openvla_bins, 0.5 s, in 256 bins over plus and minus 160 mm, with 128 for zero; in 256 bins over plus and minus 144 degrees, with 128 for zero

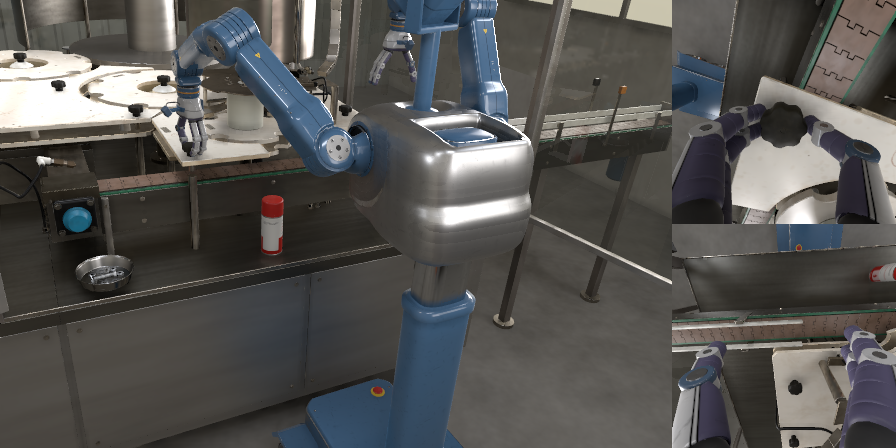R 182 -459 1830, -7 89 45, -89 15 -43, 126, tips 0 -75 146, 12 74 147, -12 74 147. L -409 -215 1634, -7 89 46, -70 -37 61, 39, tips 0 29 145, 12 -27 146, -12 -27 147. Camera 905, 7 -89 -46

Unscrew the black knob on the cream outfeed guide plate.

128 128 128 128 128 128 255 128 128 128 128 128 128 128 128 128 128 127 128 132 83 105 48 128 125 124 128 132 125 128 132 126
